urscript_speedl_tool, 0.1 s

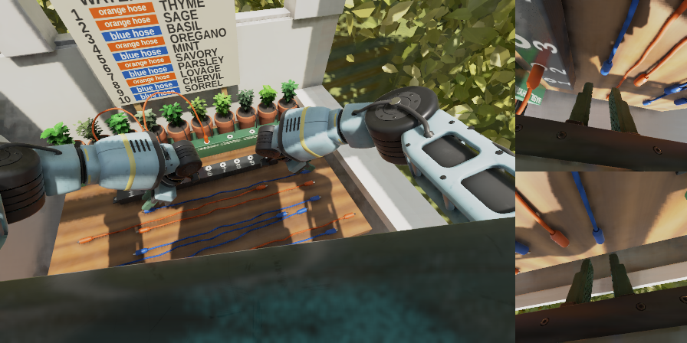R 172 567 456, 67 71 20, -28 -1 96, 24. L -326 567 314, -68 70 -21, 29 0 -96, 24. Base. Camera 620, 0 80 60, 100 0 0

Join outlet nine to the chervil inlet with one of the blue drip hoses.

speedl(in_tool([0.063, 0.013, 0.054, 0.00, 0.00, 0.00]), a=5) # right
rq_move(200) # right
speedl(in_tool([0.053, 0.002, 0.067, 0.00, 0.00, 0.00]), a=5) # left
rq_move(200) # left
set_base([0.000, 0.000, 0.00])
